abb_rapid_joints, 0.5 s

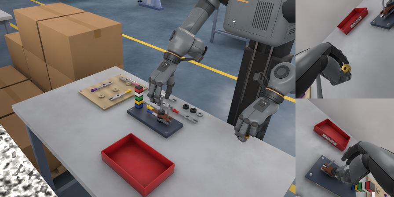R joints 35 15 -42 97 10 -84 46, 602 1 119, -1 0 -100, 99 13 -1, 36, tips 17 20 124, 26 73 125, 6 72 124, -13 40 66. L joints 80 95 -125 131 9 -35 100, 476 279 76, 1 0 -100, -100 4 -1, 21, tips 16 -26 123, 25 -65 125, 6 -64 124, -14 -42 56. Torso joints 690. Base. Camera 1122 575 619, -52 -66 -55, -79 61 2
T_ROB_R: MoveAbsJ [35.4,14.9,-41.8,97.3,9.8,-84.5,46.2], vmax, fine, tool0;
T_ROB_R: g_MoveTo 35.8;
T_ROB_R: Set_thumb [16.7,20.5,123.5];
T_ROB_R: Set_index [25.9,73.1,124.7];
T_ROB_R: Set_middle [5.6,72.4,124.4];
T_ROB_R: Set_ring [-13.1,40.4,66.5];
T_ROB_L: MoveAbsJ [80.4,94.9,-124.9,130.8,8.7,-35.2,100.4], vmax, fine, tool0;
T_ROB_L: g_MoveTo 21.3;
T_ROB_L: Set_thumb [16.5,-26.4,123.1];
T_ROB_L: Set_index [25.1,-64.5,124.6];
T_ROB_L: Set_middle [5.6,-63.8,124.5];
T_ROB_L: Set_ring [-13.5,-42.4,56.2];
Set_torso [690.4];
Set_base [0.0,0.0,0.0];

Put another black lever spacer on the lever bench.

T_ROB_R: MoveAbsJ [31.9,14.8,-44.4,93.0,7.1,-77.1,47.1], vmax, fine, tool0;
T_ROB_R: Set_thumb [16.8,19.8,123.5];
T_ROB_R: Set_index [25.5,73.1,124.7];
T_ROB_R: Set_ring [-13.3,40.4,66.6];
T_ROB_L: g_MoveTo 6.4;
T_ROB_L: Set_thumb [18.2,-42.6,119.0];
T_ROB_L: Set_index [25.1,-55.8,122.0];
T_ROB_L: Set_middle [5.6,-57.3,122.2];
T_ROB_L: Set_ring [-13.4,-42.1,56.5];
Set_base [0.1,0.0,0.0];
